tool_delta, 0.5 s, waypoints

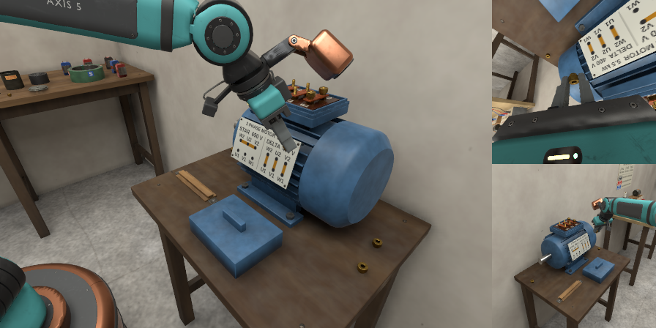R 74 234 470, 49 86 11, -23 1 97, 18. Base. Camera 489, -1 52 86, 100 1 0

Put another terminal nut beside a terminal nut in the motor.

R407606445476499462482 B500500500
